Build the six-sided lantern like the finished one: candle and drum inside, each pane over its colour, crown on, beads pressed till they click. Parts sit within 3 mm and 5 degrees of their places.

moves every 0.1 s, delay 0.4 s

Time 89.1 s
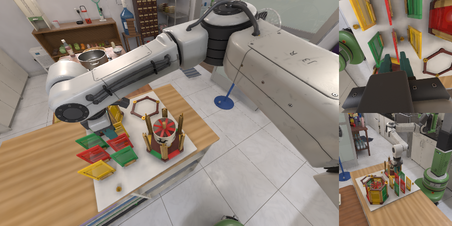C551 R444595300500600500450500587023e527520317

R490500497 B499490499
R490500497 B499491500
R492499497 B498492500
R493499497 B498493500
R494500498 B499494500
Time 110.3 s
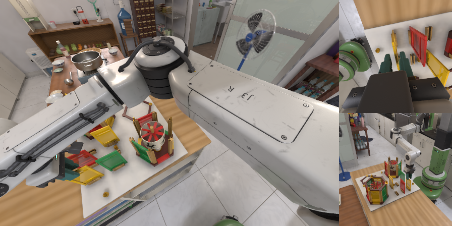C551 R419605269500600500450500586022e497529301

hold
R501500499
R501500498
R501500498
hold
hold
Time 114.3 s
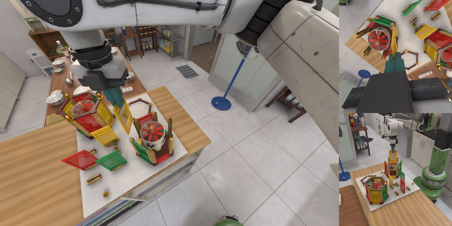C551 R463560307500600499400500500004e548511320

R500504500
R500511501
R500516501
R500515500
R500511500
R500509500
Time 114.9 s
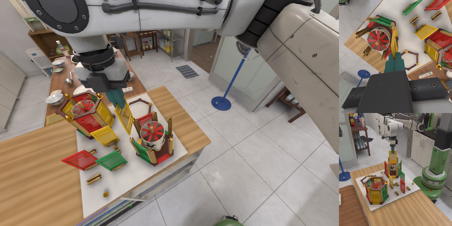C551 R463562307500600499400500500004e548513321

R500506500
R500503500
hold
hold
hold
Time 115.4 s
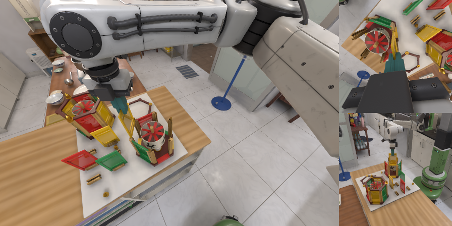C551 R463569307500600499400500500004e548516321

R500508500
R500519500e501509501
R500534499e499515501
R500545499
R501550500
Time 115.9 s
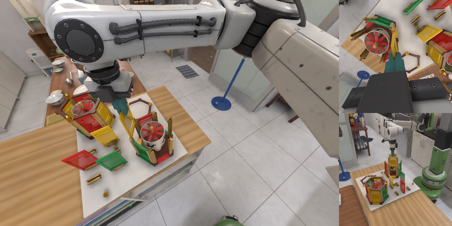C551 R463571307500600500400500500004e548517321

R501547500
R500539500
R500529500e498513499
R500518500e498508499
R500510500e501504500
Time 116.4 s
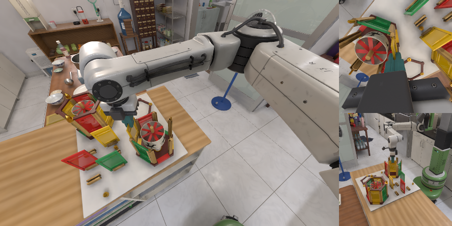C551 R463591307500600499400500500004e548527322

Re501502500
hold
hold
hold
R501500500500500500518
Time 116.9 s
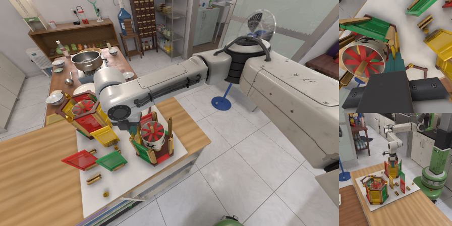C551 R463602307500600499400500500004e548534321

hold
hold
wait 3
R499498499
R499490500
R500481500
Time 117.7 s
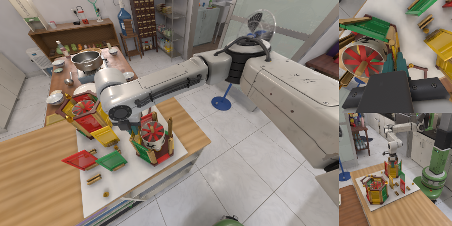C551 R463603307500600499400500500020e548535321

R501472500
R499468499
R490473495500502499500
R479484490500506499500
R465495484500516500500e463494495
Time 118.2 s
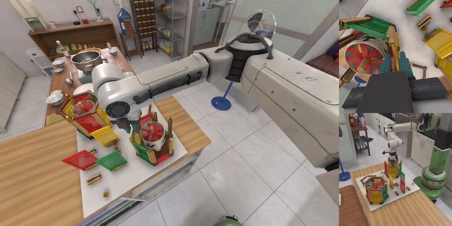C551 R463597307500600499400500500022e548531322

R455502479500526500500
R450507476500532500500
R451511477501534500500
R452513478501534500500e451509480
R452514477500534501500e451507477
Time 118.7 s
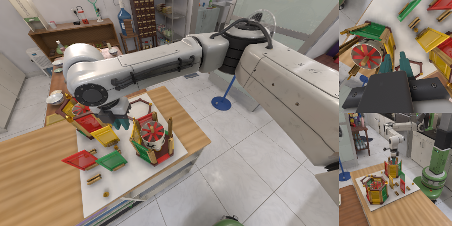C551 R452588302500600500401500516022e533527319

R453515478500532501500e456510475
R457515480500529501500e459510474
R464515483500521501500
R472515487501512500500
R484517493501505500500
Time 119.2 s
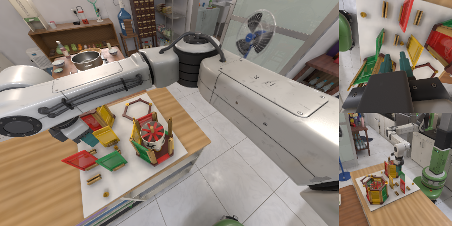C551 R428594291501600500425501566022e512531311

R493519497
R499518500
R500514500
R500508500
hold
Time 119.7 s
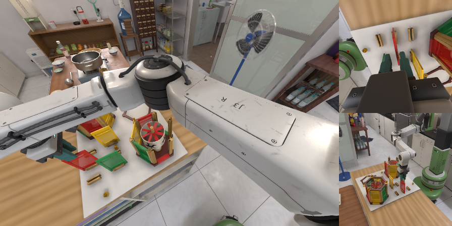C551 R411603283501600500450500587022e495537299

hold
hold
hold
hold
R501499500
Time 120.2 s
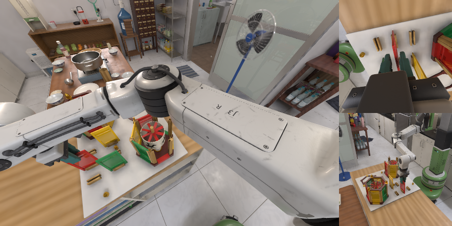C551 R411609283500600500450500587022e495540298

hold
R500499500
hold
R500499500
R500499500500500500478
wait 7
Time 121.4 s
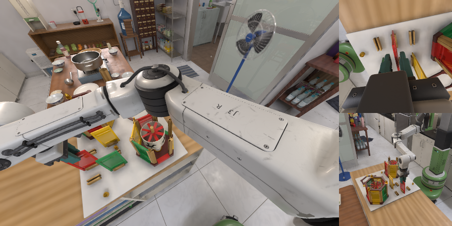C551 R411608283500600500450500587022e495540298

R500498500
R500490500e502493502
R501478501e502485504
R502461501e502477505
R505447501e505471507
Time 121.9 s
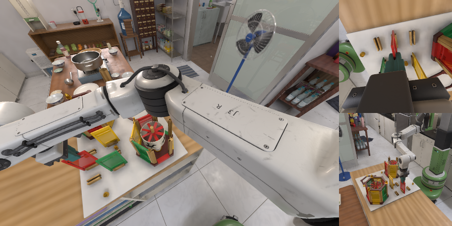C551 R411608283501600500450500587004e495540298

R518444501e516469515
R534449502e529472522
R547457504e538477526
R553463504e544481526
R558470505499500499500e550483525
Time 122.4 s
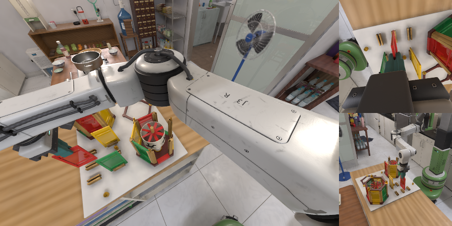C551 R413591283500600501450500587004e499528303

R561475505e552485522
R562479505e555487519
R563481505
R564484505
R564486505
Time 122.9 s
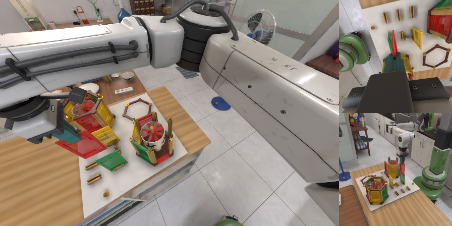C551 R439570286500600501450499587004e523517316

R563489505e560495504
R560492505e559495500
R550495504
R539499503
R523503502
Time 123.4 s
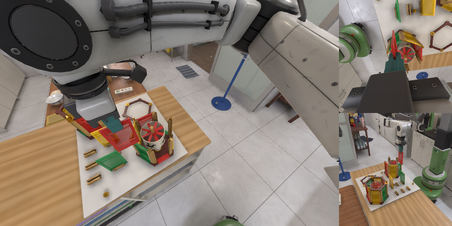C551 R472561288500600501450499587004e554513321

R511505500
R503504499
hold
R500500500
hold
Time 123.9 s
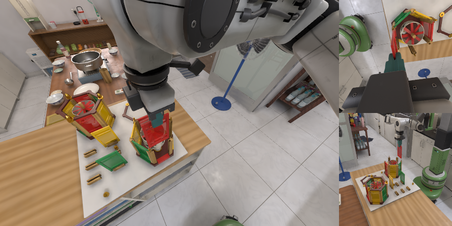C551 R492560290500600500450500587004e572515320

R500501500
R499505501
R499510502
R499513502
R500512501
R500510501
R500508500
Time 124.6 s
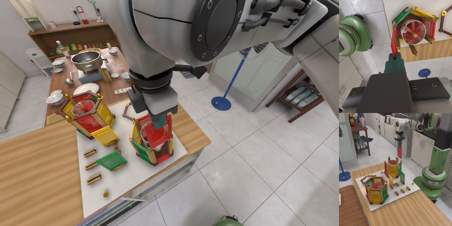C551 R492563290500600500450500587004e572517320

R500507500
R500506500
hold
R500501500
hold
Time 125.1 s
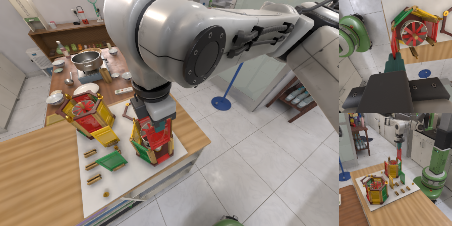C551 R492568291500600500450500587004e572521320

hold
R500508499
R500519499
R500534500e502520501
R500545500
R500550500
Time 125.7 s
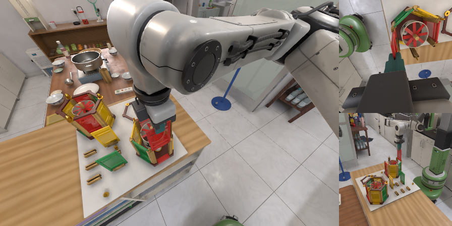C551 R492570291500600500450500586004e572521320

R500547500
R501538500
R501528500
R500518500
R500511500
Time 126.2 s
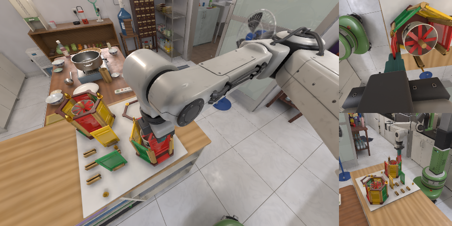C551 R492588291501600500450500587004e573533320

hold
R500501500
hold
hold
R500500500
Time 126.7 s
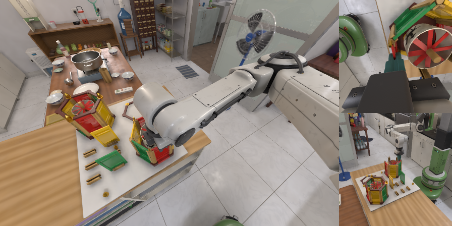C551 R492602291500600500450500587004e573543319

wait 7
R500500500500500500518
hold
hold
hold
hold
hold
R500497500
R500490500
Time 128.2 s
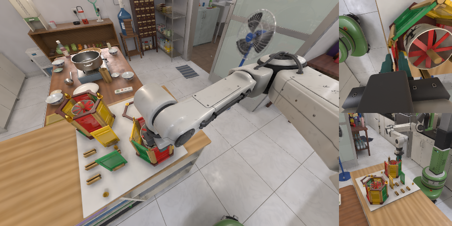C551 R492602291500600500450500587022e573543319

R500482500
R500473499
R498468499
R490473498
R478482496
R461493493
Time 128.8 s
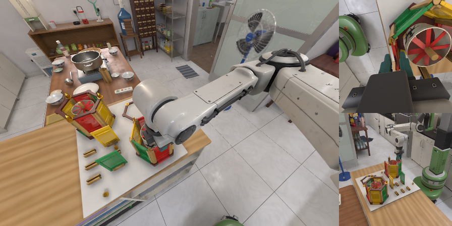C551 R492597291500600500450500587022e573538320

R448501492e444497503
R442507491e439500499
R441511490e441504495
R442516490
R445519491
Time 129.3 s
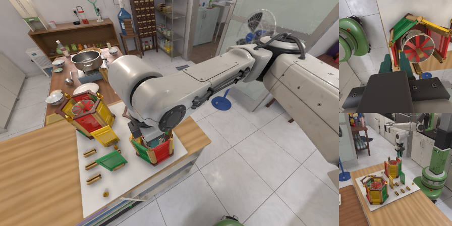C551 R483587289500600500450500587022e562534322

R453521492
R463524494
R478527497e481514491
R491527499e493513495
R498521500e500511498
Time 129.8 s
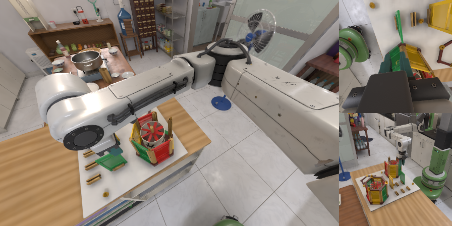C551 R450594284501600500450501587022e527538317

R500515500e501508499
hold
R500502500
hold
hold
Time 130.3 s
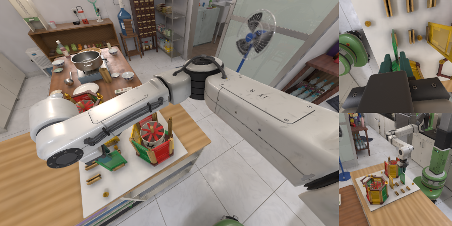C551 R442606283501600500450500587022e522543314

R500499500500500500478
hold
hold
hold
hold
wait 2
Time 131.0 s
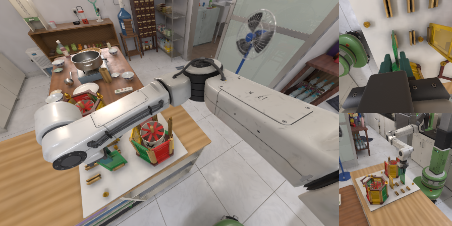C551 R442608283500600500450500587022e522544314

hold
R500497500
R500489500
R500476500
R500459500
R500445500e500468504
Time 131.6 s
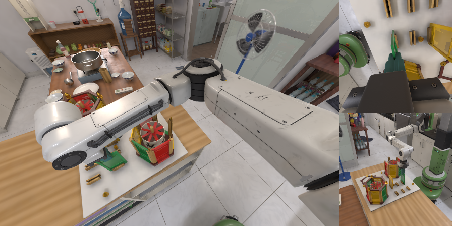C551 R442608283501600500450501587004e522544314

R500438500e499463503
R502439501500501500500e499465502
R508447506500503500500
R516455513500508500500
R529465524500518500500e533478510
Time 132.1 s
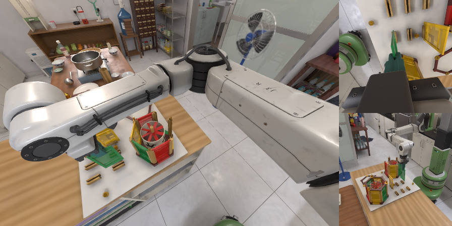C551 R442588283500600500450500587004e521531315

R540472533499527500500e547479512
R548480539499532499500e557472510
R549486541500534499500e560473506
R550490541500534499500e557480502
R550493540500533500500
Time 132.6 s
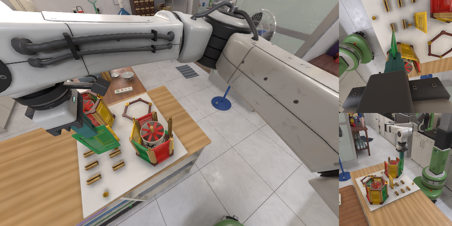C551 R449565288499600500462499593004e529520318

R547495539500531500500
R544498536500527500500
R537501530500519499500e536501495
R528504522500510499500e528500495
R516506513500504500500
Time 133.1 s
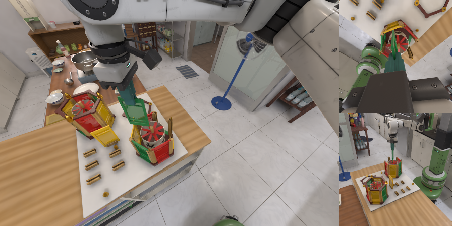C551 R477558311500600500527500596004e565510320

R508507506
hold
hold
hold
R500500500
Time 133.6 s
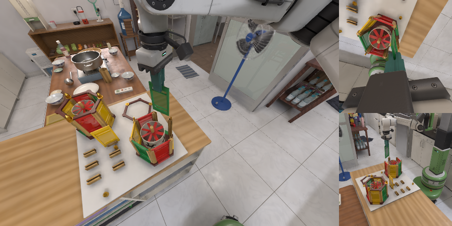C551 R492560323500600500550501587004e578511318

hold
hold
R499500500
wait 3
R500508500
R500515501
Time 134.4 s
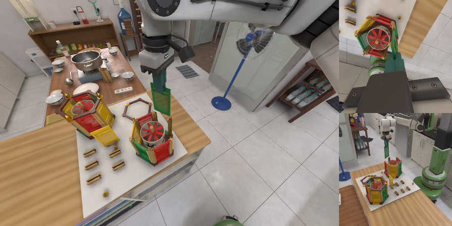C551 R492561324500600500550500587004e578512318

R500516501
R500513501
R500510500
R500508500
hold
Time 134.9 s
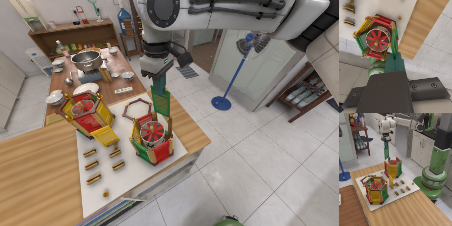C551 R492565324500600500550500587004e578514319

R500501499
hold
R500500500
R500501500
R500509500
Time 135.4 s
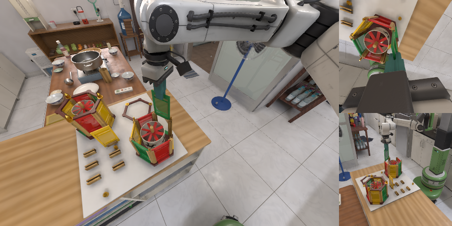C551 R492569324500600500550500587004e578517319

R500519500
R500533500e501517501
R500544500e500523501
R500549500
R500548499
R501539499
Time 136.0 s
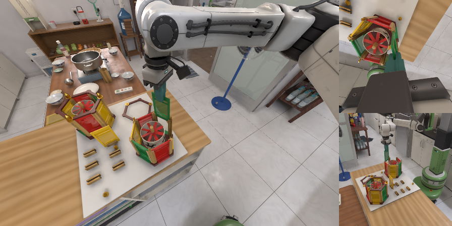C551 R492575324500600500550500587004e578521319

R500529500
R500518500
R500510500e499502500
R500504500
hold
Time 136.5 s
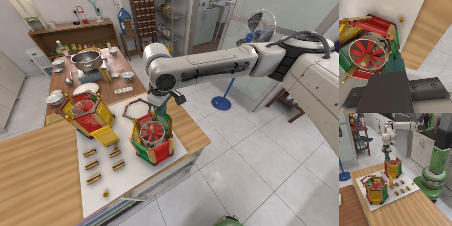C551 R492598324500600500550500587004e578535319

hold
R501500499500500500518
hold
hold
hold
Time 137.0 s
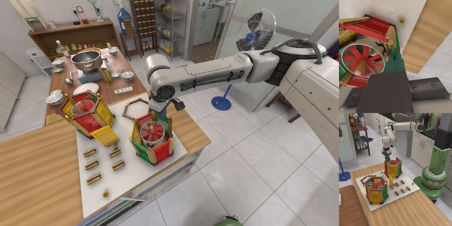C551 R492602324500600500550500587004e578536319

R500500500
hold
R500495500
R500487500
R497477499500499500500
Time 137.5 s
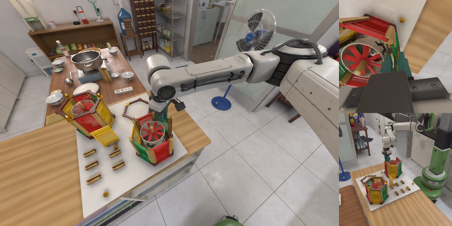C551 R492602324500600500550500587022e578536319

R491470498500498500500
R477470496500492500500
R461476493500484500500
R448484489500476500500e447488507
R443491488500472500500e442491504
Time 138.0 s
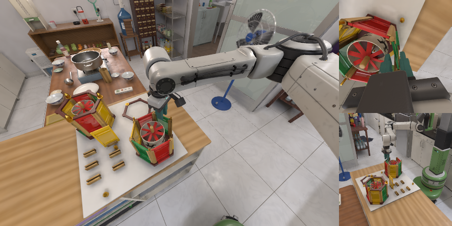C551 R490594324500600500549500587022e577531320

R441496488501470500500e441496500
R442501488500469500500e441501496
R442504488500469500500e441503493
R442506488500470501500e443503488
R445507488501473501500
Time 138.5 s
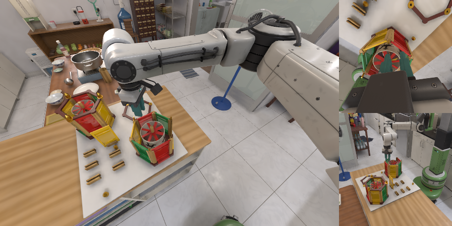C551 R467586319500600500514500599022e557526322

R450509490501477501500
R458509492500483501500
R468509494500491501500
R479513496501497500500
R490520498501499500500e491507494
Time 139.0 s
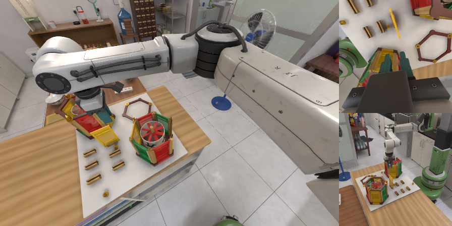C551 R437588313500600500461500592022e526527317

R497527500
R501532501
R501530500
R500521500
R500511500
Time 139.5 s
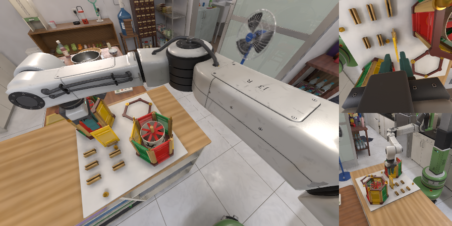C551 R425598311500600500450500587022e511533310

R500505500
R501501500
hold
hold
hold
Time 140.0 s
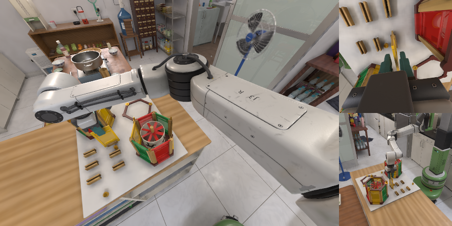C551 R425608311500600500450500587022e511539309

hold
R500499500
hold
hold
hold
R501499498
R501499497
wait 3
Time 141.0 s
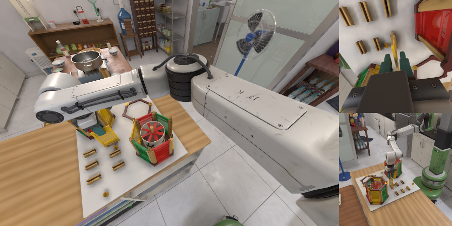C551 R425608311500600500450500587022e511539310

R500500499500500500478
hold
hold
hold
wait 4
R501495500
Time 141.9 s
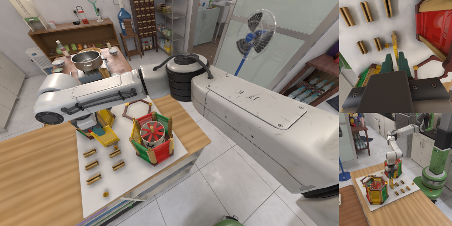C551 R425608310500600500450500587012e511539310

R501487500
R500472500e502482503
R499456500e501472503
R500445500
R501441500
